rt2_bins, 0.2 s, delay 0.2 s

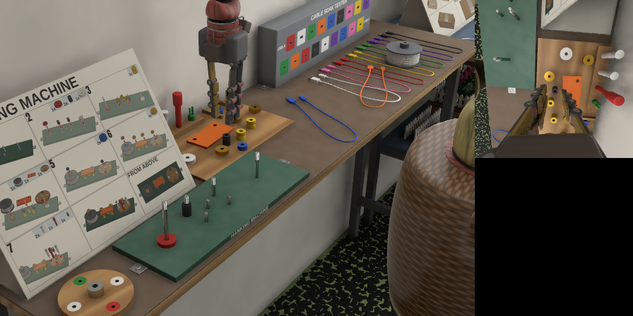R 594 48 99, -1 1 -100, 100 7 -1, 29. Base. Camera -178 1136 761, 48 -71 -51, -83 -56 0

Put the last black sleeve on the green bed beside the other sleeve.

0 128 128 124 128 128 128 198 128 128 128
